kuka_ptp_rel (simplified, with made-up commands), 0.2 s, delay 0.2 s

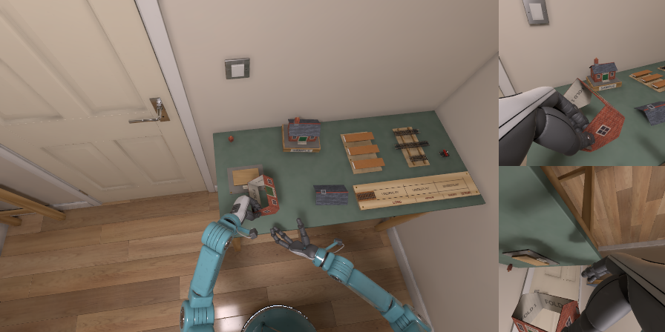R joints 26 28 -41 115 -146 27 33, 537 -26 119, 83 44 35, -3 65 -76, 96, tips 15 -12 123, 21 104 125, 4 106 125. L joints 53 14 -20 100 42 -86 44, 589 72 177, -4 -60 -80, -100 5 2, 0, tips 16 -39 124, 21 -52 125, 5 -51 123. Torso joints 262. Base. Camera 368 151 1026, 42 -8 -90, -14 -99 2

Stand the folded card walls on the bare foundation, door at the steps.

R: PTP_REL {A1 3.18, A2 -2.10, A3 -0.61, A4 -2.86, A5 1.30, A6 0.38, A7 -0.36}
L: PTP_REL {A1 1.19, A2 -0.48, A3 0.20, A4 -3.17, A5 3.10, A6 -1.66, A7 -1.90}
